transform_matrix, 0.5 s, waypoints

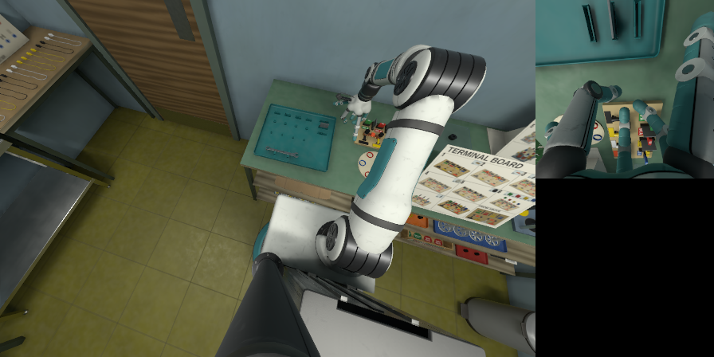R 681 -23 91, 0 -2 -100, 54 -84 1, 26, tips 0 -21 147, 111 -36 130, 13 17 147, -13 17 147, -113 -37 129. Base. Camera -3 203 818, 35 10 -93, 28 -96 0
matrix: 0.841 0.540 0.002 0.681 0.540 -0.841 -0.015 -0.023 -0.007 0.014 -1.000 0.091; gripper: 0.026; thumb: 0.000 -0.021 0.147; index: 0.111 -0.036 0.130; middle: 0.013 0.017 0.147; ring: -0.013 0.017 0.147; little: -0.113 -0.037 0.129
base: 0.000 0.000 0.000

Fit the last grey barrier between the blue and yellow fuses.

matrix: 1.000 0.009 -0.003 0.657 0.009 -1.000 -0.003 0.101 -0.003 0.003 -1.000 0.091; index: 0.114 -0.037 0.128; middle: 0.013 0.018 0.147; ring: -0.013 0.018 0.147
